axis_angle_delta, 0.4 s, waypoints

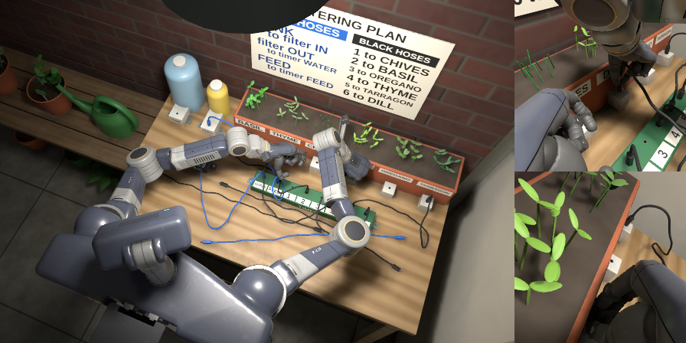R 636 -330 931, 15 3 -99, 0 -100 -3, 0, tips 16 41 124, 23 52 125, 5 49 121, -10 41 61, -21 41 54. L 528 -152 991, -25 -52 -82, -86 50 -5, 26, tips 16 -19 106, 16 -75 108, 6 -44 74, -10 -40 66, -22 -39 59. Base. Camera -105 -300 2372, 39 17 -91, 37 -93 -2

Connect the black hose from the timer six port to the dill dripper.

right position: -0.2 0.1 -2.3; rotation: 0.63 0.78 -0.01 0.5; thumb: 0.0 0.6 -0.1; index: 0.0 -0.2 -0.1; middle: 0.1 0.3 0.3; ring: -0.1 0.0 -0.1; little: 0.0 0.0 0.0
left position: 0.0 0.0 0.0; rotation: 0.86 0.51 -0.01 0.1; gripper: 2.6; thumb: 0.0 0.0 0.0; index: 0.0 0.0 0.0; middle: 0.0 0.0 0.0; ring: 0.0 0.0 0.0; little: 0.0 0.0 0.0
base: 0.0 0.0 0.0
